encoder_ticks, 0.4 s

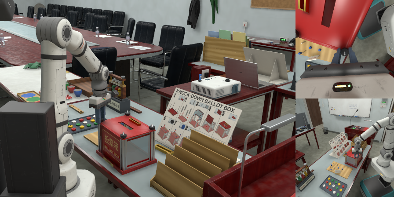R joints 18 2 129 0 49 97, 398 -110 180, 0 0 -100, -90 43 0, 24. Torso joints 447. Base. Camera -964 -350 755, 95 1 -32, 2 -100 2
2254,2068,3515,2049,2606,3154,24,447,0,0,2048

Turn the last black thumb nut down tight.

2253,2071,3512,2048,2610,3749,0,447,0,0,2048
